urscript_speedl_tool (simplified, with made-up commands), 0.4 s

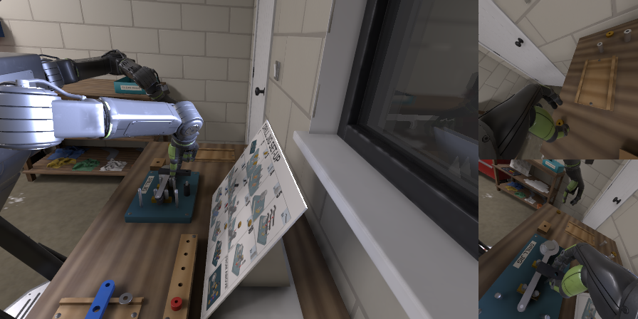R -173 372 693, -20 98 -2, -3 1 100, 17, tips 16 31 124, 24 63 125, 6 63 125, -10 43 56, -22 42 51. L -251 354 1048, 0 100 0, -67 0 -74, 40, tips 15 -19 124, 23 -75 125, 6 -75 125, -10 -41 65, -22 -39 60. Base. Camera 478, 2 43 90, 100 -6 0

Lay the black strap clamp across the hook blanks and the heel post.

right: speedl(in_tool([-0.003, -0.002, 0.007, 0.00, 0.00, 0.00]), a=5)
right: rq_move(249)
right: set_thumb([-0.001, 0.000, 0.002])
right: set_index([0.000, 0.000, 0.000])
right: set_middle([-0.002, -0.003, -0.002])
right: set_ring([0.000, 0.000, 0.000])
right: set_little([0.000, 0.000, 0.000])
left: speedl(in_tool([0.000, 0.000, 0.000, 0.00, 0.00, 0.00]), a=5)
left: rq_move(147)
left: set_thumb([0.000, 0.000, 0.000])
left: set_index([0.000, 0.000, 0.000])
left: set_middle([0.000, 0.000, 0.000])
left: set_ring([0.000, 0.000, 0.000])
left: set_little([0.000, 0.000, 0.000])
set_base([0.000, 0.000, 0.000])
